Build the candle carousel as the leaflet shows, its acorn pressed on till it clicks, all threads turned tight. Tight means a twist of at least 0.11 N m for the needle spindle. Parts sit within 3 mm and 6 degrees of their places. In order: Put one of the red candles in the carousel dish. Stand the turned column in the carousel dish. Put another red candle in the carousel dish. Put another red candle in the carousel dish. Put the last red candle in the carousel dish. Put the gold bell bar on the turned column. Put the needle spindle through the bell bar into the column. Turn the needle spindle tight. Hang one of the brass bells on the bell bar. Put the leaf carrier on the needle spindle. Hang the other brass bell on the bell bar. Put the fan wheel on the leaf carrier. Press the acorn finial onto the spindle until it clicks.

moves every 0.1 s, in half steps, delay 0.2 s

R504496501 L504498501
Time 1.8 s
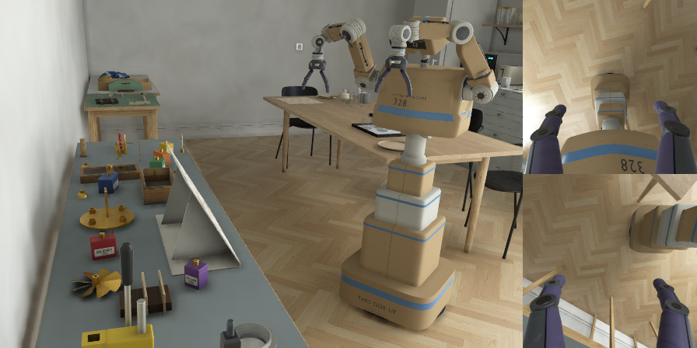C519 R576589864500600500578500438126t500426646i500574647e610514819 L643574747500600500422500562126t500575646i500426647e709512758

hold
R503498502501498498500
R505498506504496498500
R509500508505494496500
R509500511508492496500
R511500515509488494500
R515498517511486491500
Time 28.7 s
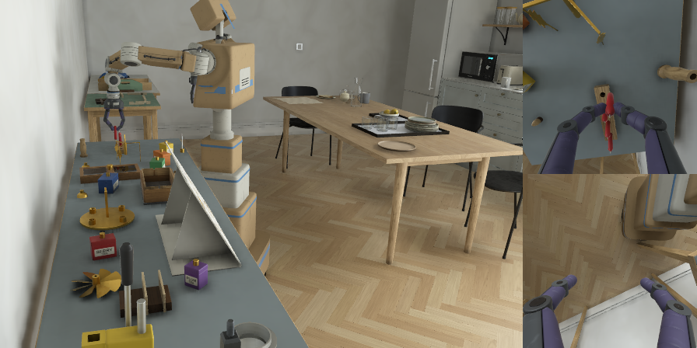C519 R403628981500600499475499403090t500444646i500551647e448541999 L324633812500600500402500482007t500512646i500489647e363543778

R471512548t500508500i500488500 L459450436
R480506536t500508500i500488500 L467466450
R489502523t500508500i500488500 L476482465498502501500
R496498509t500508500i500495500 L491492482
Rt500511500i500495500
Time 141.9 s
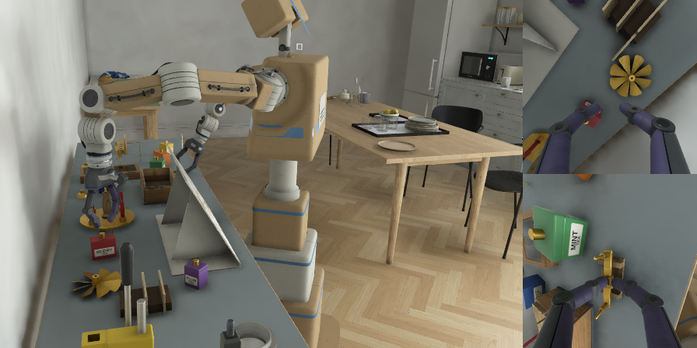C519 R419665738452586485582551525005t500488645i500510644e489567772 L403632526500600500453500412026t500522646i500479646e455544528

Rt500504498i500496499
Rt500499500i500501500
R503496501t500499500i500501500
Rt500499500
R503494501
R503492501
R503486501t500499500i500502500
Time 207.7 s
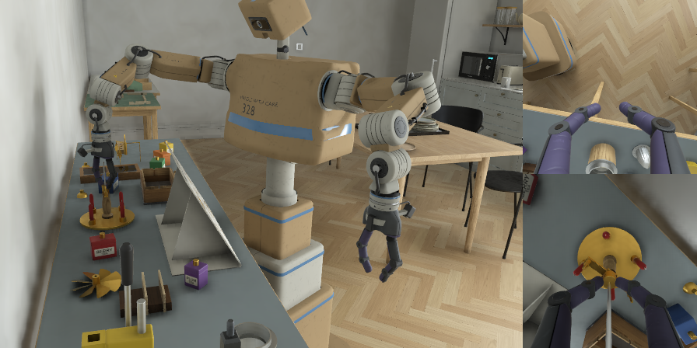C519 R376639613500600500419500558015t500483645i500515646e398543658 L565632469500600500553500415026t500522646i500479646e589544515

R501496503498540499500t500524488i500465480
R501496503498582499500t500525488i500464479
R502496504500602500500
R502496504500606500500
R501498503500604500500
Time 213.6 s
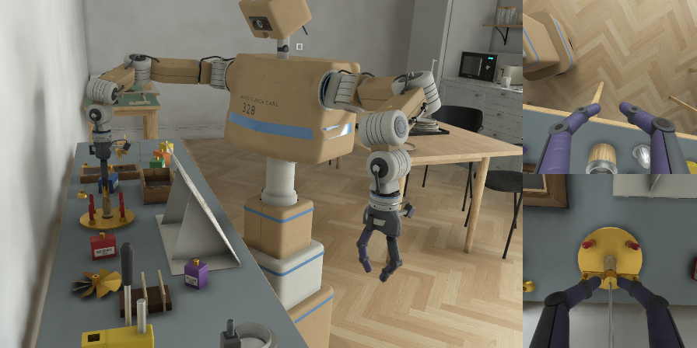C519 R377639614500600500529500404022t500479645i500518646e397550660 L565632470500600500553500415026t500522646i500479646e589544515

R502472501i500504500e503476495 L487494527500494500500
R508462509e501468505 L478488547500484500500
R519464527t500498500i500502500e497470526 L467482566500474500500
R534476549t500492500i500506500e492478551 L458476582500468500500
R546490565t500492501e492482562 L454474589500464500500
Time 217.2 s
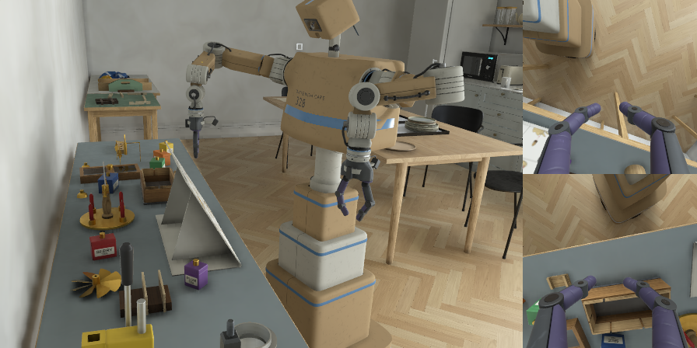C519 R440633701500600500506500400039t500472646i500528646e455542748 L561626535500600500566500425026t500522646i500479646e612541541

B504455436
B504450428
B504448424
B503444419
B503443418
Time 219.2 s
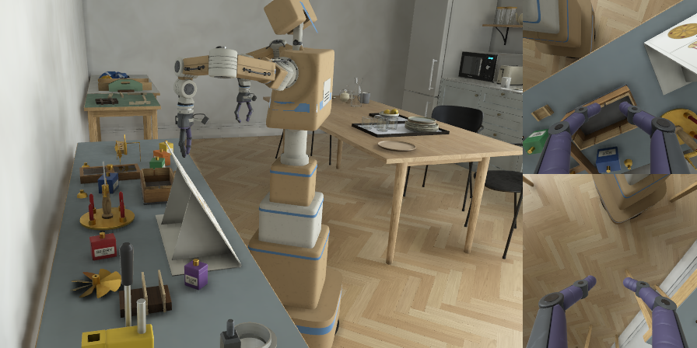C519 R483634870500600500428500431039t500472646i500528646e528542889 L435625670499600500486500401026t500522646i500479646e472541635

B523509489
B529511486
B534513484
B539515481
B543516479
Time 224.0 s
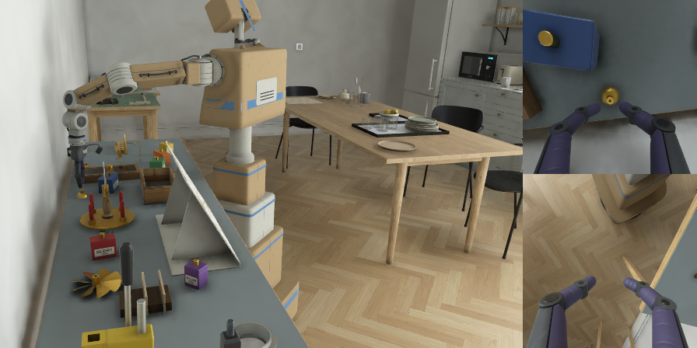C519 R445633880500600500416500446039t500472646i500528646e493542890 L337658666500600501520500402026t500522646i500479646e383559659

L503522500
L503510500
hold
hold
L503496500t500495500i500504500
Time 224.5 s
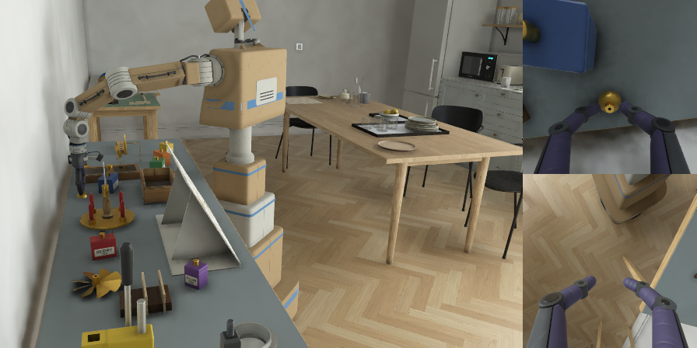C519 R445633880500600500416500446039t500472646i500528646e493542890 L337664666500600500520500402026t500522646i500479646e382562661

hold
Lt500495500i500504500
Lt500495500i500504500
Lt500495500i500504500
Lt500495500i500504500
Lt500495500i500505500
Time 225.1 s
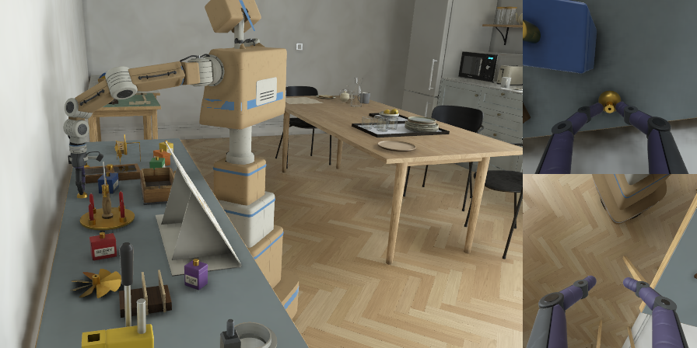C519 R445633880500600500416500446039t500472646i500528646e493542890 L337664666500600500520500402015t500515646i500484646e383562660

Lt500498499i500502499
Lt500496498i500507497
Lt500492496i500512495
hold
Lt500492497i500512496
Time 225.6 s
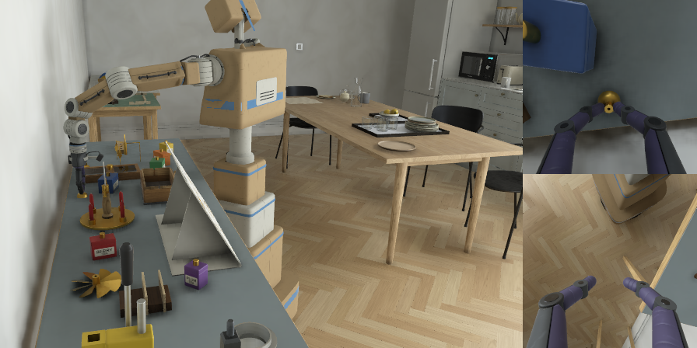C519 R445633880500600500416500446039t500472646i500528646e493542890 L337664666500600500520500402010t500512646i500485647e383562660

hold
hold
L501480501
L503462506500498500500
L504442518500488500500
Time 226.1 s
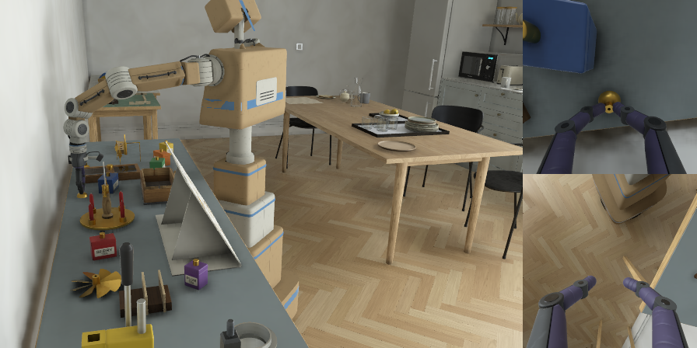C519 R445633880500600500416500446039t500472646i500528646e493542890 L337663666500600500520500402008t500512646i500487646e383562660

L503430534500476500500
L502420551500462500500
L502422562500452500500
L501424569500448497500e483466528
L502430571500448497500e480464537
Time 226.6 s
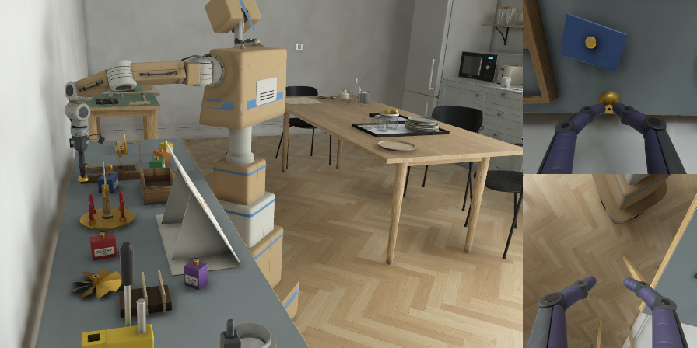C519 R445633880500600500416500446039t500472646i500528646e493542890 L337645676499600500544500410008t500512646i500487646e383554658

L502440568500454497500e481462538
L502456559500466500500e484466538
L503474542500478500500
L503484531500486500500
L503492517
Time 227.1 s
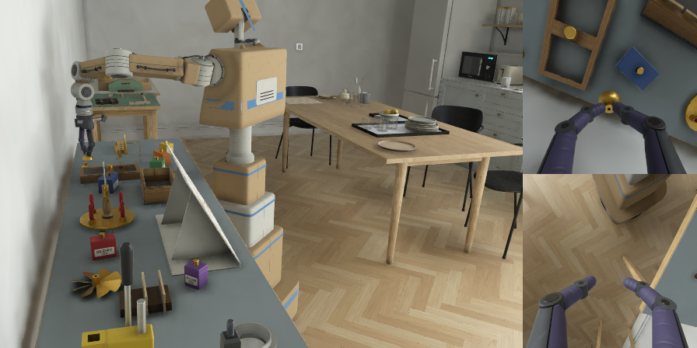C519 R445633880500600500416500446039t500472646i500528646e493542890 L336632692499600500572500431008t500512646i500487646e380546665

hold
hold
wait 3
L501498499
hold
hold
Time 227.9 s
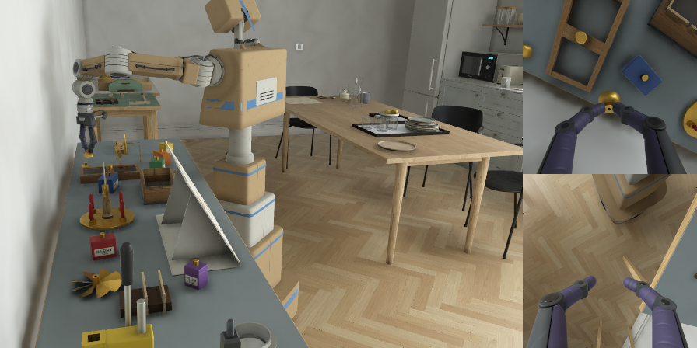C519 R445633880500600500416500446039t500472646i500528646e493542890 L336632694500600500574500433008t500512646i500487646e379545667

hold
B501500503
B502499513
B504497527
B506495541
B508494554
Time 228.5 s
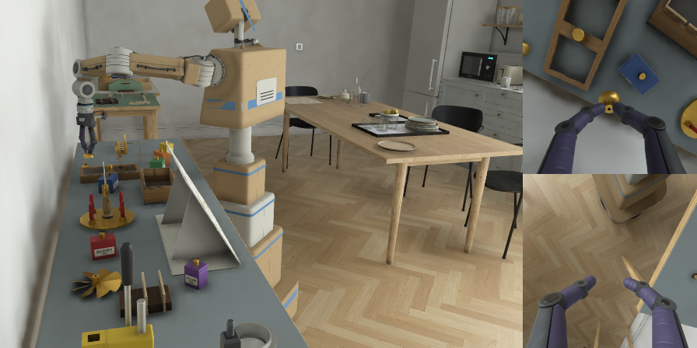C519 R440633879500600500418500443039t500472646i500528646e488542892 L338632689500600500577500436008t500512646i500487646e382545664

B509493564
B511493571
B511493575
B511492577
B511492576
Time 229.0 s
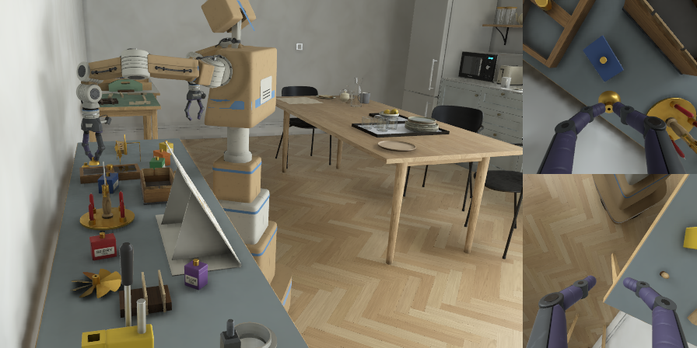C519 R413633873500600500431500428039t500472646i500528646e461542894 L352632666500600500588500453008t500512646i500487646e398545652

B511493571
B510493564
B508494553
B506496540
B504497527
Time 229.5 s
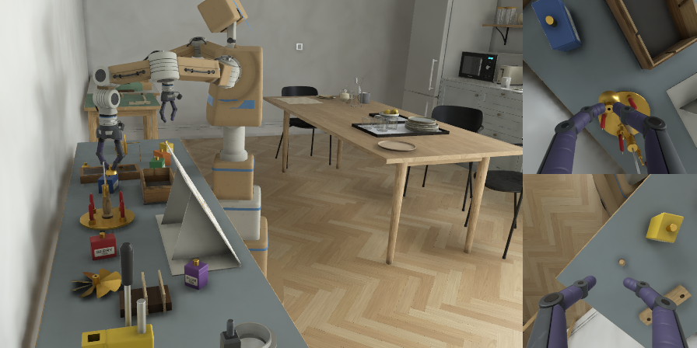C519 R381633856500600500453500412039t500472646i500528646e418542888 L377632640500600500598500478008t500512646i500487646e428545638

hold
hold
hold
L497492488500496500500 B500500500
L492486475500490500500
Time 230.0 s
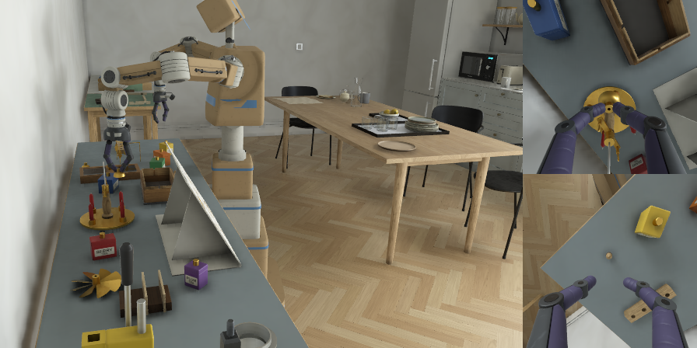C519 R376633852500600500457500410039t500472646i500528646e411542886 L382632636500600500599500483008t500512646i500487646e433545636

L487474462500482500500
L485466450500478500500
L485468450500478500500
L486480456500480500500
L492496471498484500500
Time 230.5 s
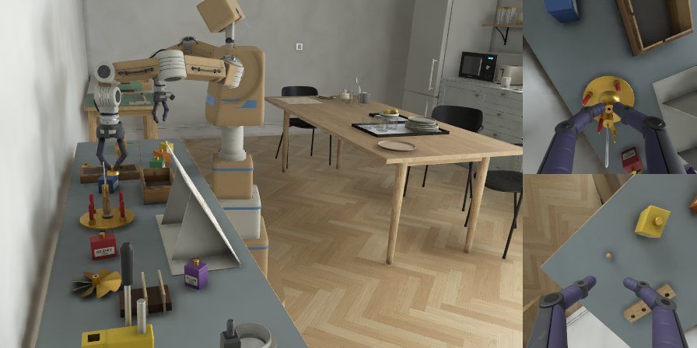C519 R376633852500600500457500410039t500472646i500528646e411542886 L378626626500600501600500498008t500512646i500487646e428544640

L499510486498490500500
L503508495
hold
hold
hold
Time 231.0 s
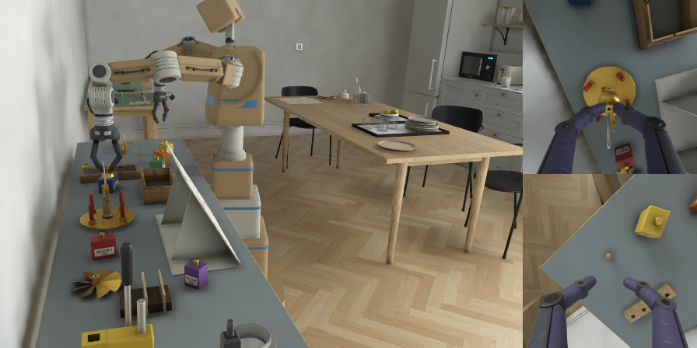C519 R376633852500600500457500410039t500472646i500528646e411542886 L377627621500600500600500506008t500512646i500487646e425546643

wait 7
L496484511
L487474517
L489488517
L496510511
L501516504
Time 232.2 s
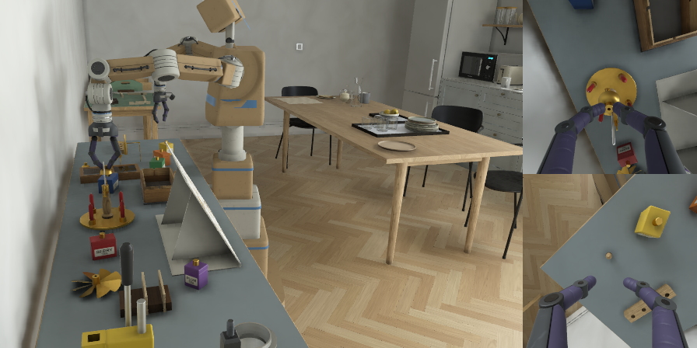C519 R376633852500600500457500410039t500472646i500528646e411542886 L375625623500600500600500506008t500512646i500487646e423545644

hold
L502498502498500500500
L505496503
hold
hold
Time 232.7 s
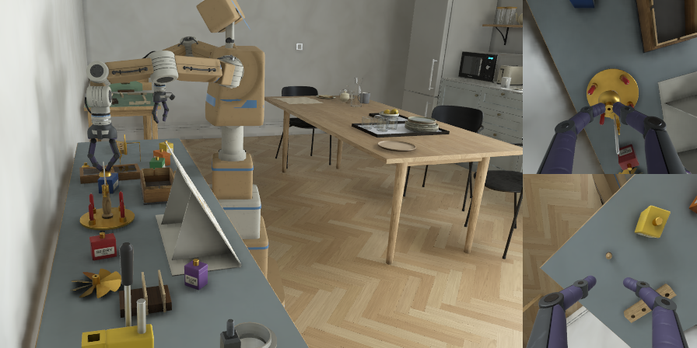C519 R376633852500600500457500410039t500472646i500528646e411542886 L374627624500600499600500506008t500512646i500487646e422546645

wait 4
L503500503
L503504503
L504506501
L504508501
L504508501
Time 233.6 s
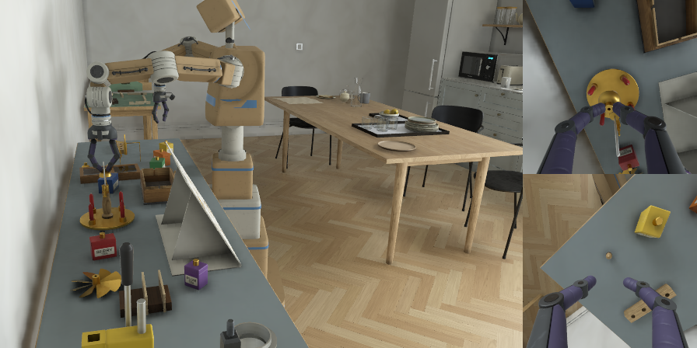C519 R376633852500600500457500410039t500472646i500528646e411542886 L374628624500600499600500506008t500512646i500487646e422546645

L505508503
L505506503
L504506501
L502504502
L503504503
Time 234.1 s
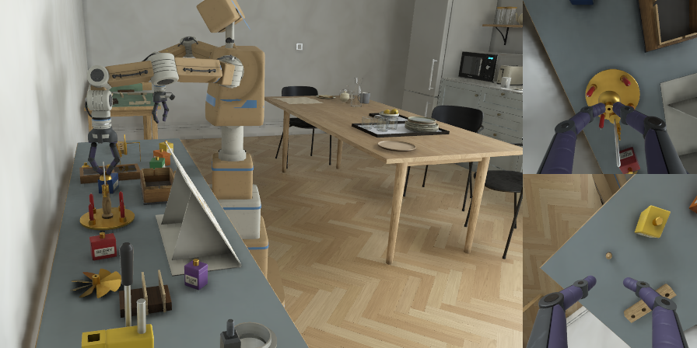C519 R376633852500600500457500410039t500472646i500528646e411542886 L374631624500600499600500506008t500512646i500487646e422548645

L505504503
L505506503
L504508501
L504508501
L505508503
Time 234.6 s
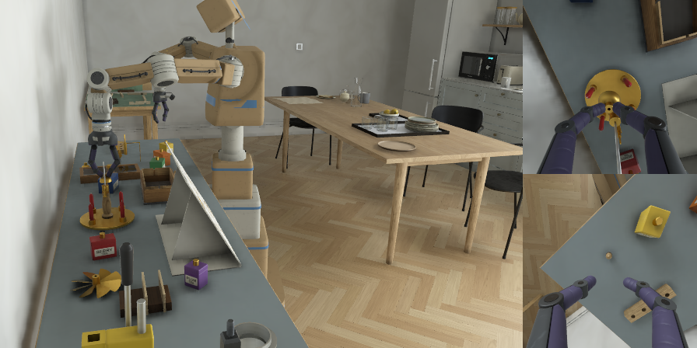C519 R376633852500600500457500410039t500472646i500528646e411542886 L374633624500600499600500506008t500512646i500487646e422549645

L503506503
L503506503
L503508503
L505508503
L505504503
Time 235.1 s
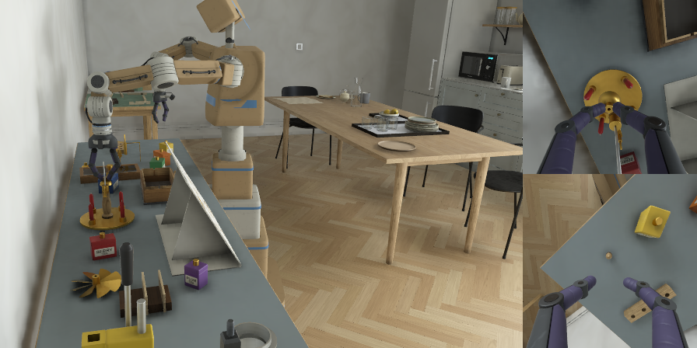C519 R376633852500600500457500410039t500472646i500528646e411542886 L374636624500600499600500506008t500512646i500487646e422551645

hold
hold
L503500503t500496499i500506498
Lt500501500i500501500
Lt500502500i500498500
Lt500504499i500495500
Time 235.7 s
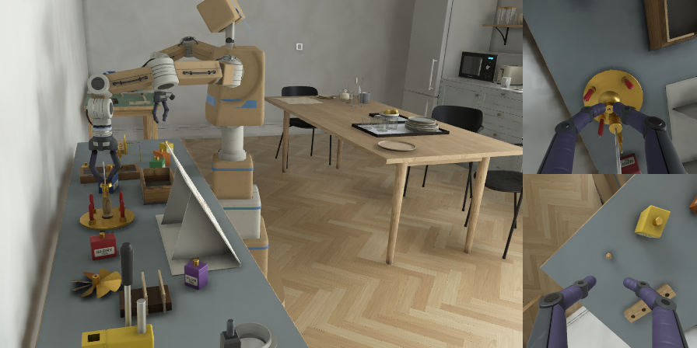C519 R376633852500600500457500410039t500472646i500528646e411542886 L374637624500600499600500506009t500512646i500487646e422551645

Lt500507500i500493500
Lt500507500
Lt500504500i500498500
hold
R499498496500496500500 L505486503
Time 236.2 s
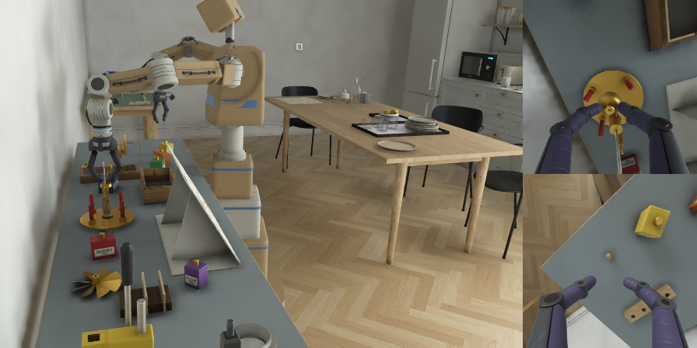C519 R376633852500600500457500410039t500472646i500528646e411542886 L374637624500600499600500506024t500520646i500480646e422552645

R495496489500490500500 L505470503
R491496479500480500500 L502462518t500502500i500498500
R488494472500468500500 L499464541
R487494468500460500500 L497476568e502476502
R484492467500458500500 L494488594e497476507
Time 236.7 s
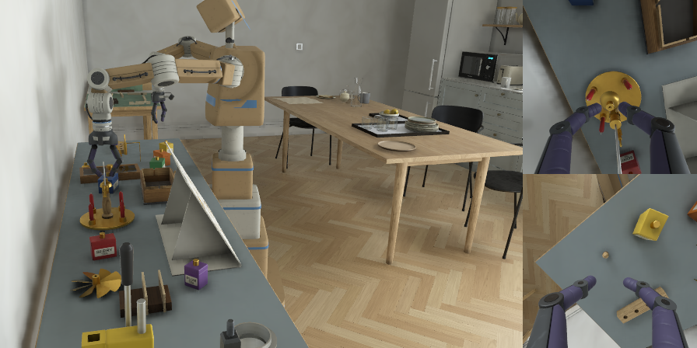C519 R373633848500600500470500405039t500472646i500528646e408542883 L373631628500600499600500506026t500522646i500479646e423548644

R485494469500458500500 L491496608e489480515
R485494469500456500500 L490502613502500500500e477490526
R485492469498458500500 L491504605e474496528
R485492471498462500500 L492506594
R488494474500470502500 L494502575
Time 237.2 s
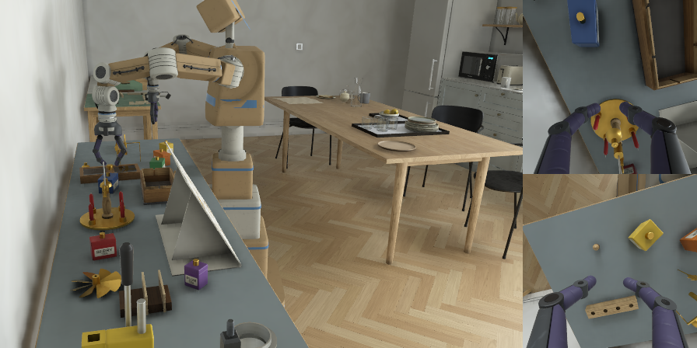C519 R369632839500600500508500400039t500472646i500528646e403540875 L370631653500600499600500506027t500522646i500478646e421543647

R494496481500482502500 L497500552
R497496488500490500500 L501500531
R501496494
hold
hold
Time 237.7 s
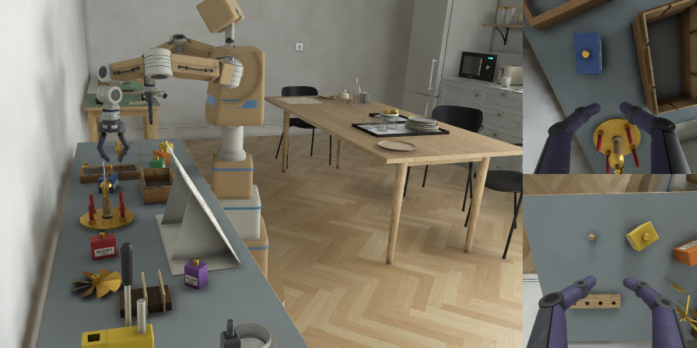C519 R367631835500600500525500403039t500472646i500528646e400539870 L369632666500600499600500506027t500522646i500478646e417544651

R502498502
L502496502
hold
L502496500
L502496500
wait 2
B500499504
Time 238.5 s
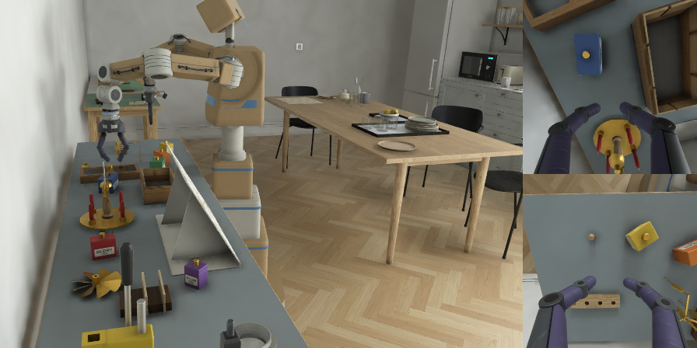C519 R367631835500600500524500403039t500472646i500528646e400539870 L369632666500600500600500506027t500522646i500478646e417544651

B498496514
B496491529
B495486543
B494482556
B493480566
B493478572
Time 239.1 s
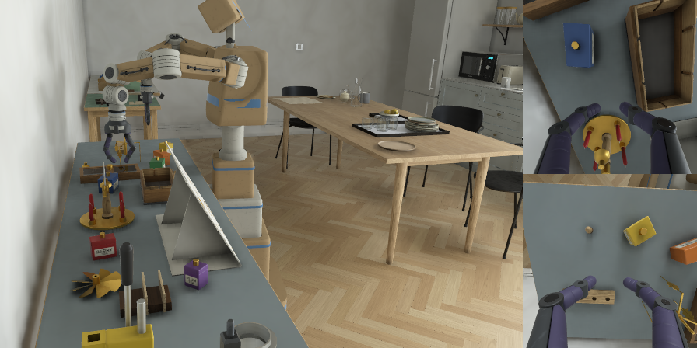C519 R363631830500600500531500405039t500472646i500528646e394539868 L378632661500600500599500513027t500522646i500478646e427544651

B493476575
B493477573
B493479567
B493481560
B495485549
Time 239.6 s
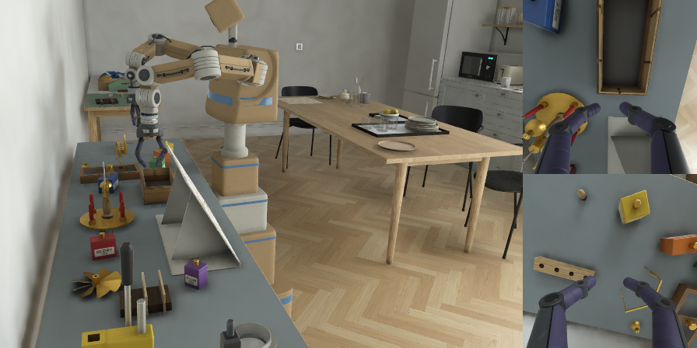C519 R352631810500600500556500417039t500472646i500528646e369539853 L413632652500600500592500540027t500522646i500478646e466544656

B496490534
B498495518
hold
hold
hold
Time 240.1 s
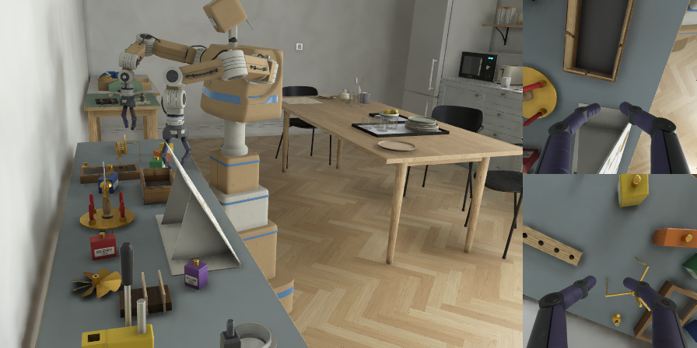C519 R349631799500600500567500426039t500472646i500528646e362539846 L430632651500600500586500552027t500522646i500478646e479544661

hold
R502492484500484500500
R502488463500468500500
R500484446500450500500
R500482440500438500500
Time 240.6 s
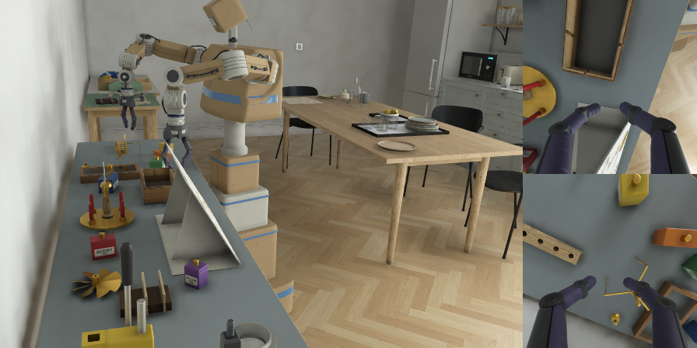C519 R349631798500600500570500428039t500472646i500528646e362539845 L430632651500600500586500552027t500522646i500478646e479544661

R500484440498434501500
R501490442498436501500
R503506459500450500500
R502516478500468500500
R500514492498484501500
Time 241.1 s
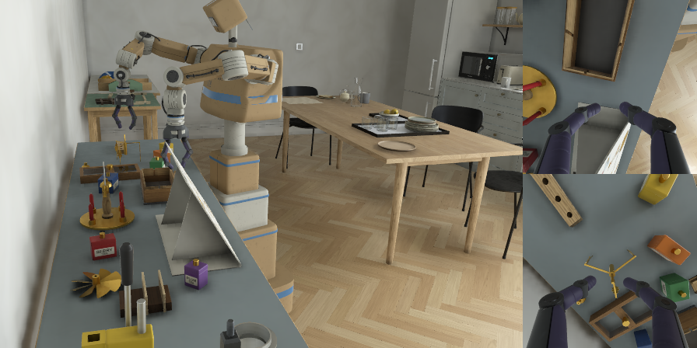C519 R348628783500600500596500473039t500472646i500528646e364536831 L430632651500600500586500552027t500522646i500478646e479544661

hold
hold
hold
hold
hold
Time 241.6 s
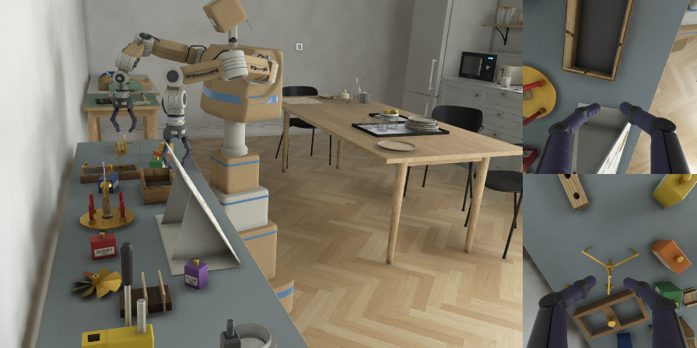C519 R348631779500600500599500488039t500472646i500528646e365537827 L430632651500600500586500552027t500522646i500478646e479544660

hold
R501514502
R501530502
R501544502
R501552504502500501500
R503556505e499536481
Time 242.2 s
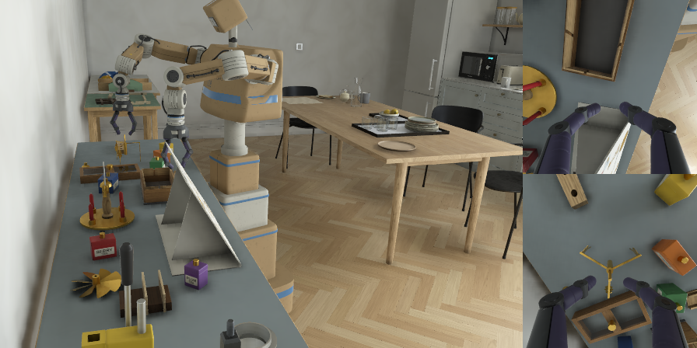C519 R348636779500600500599500488039t500472646i500528646e364541826 L430632651500600500586500552027t500522646i500478646e479544661

R503552503e500532484
R501542502
R501534502
R501514502
hold
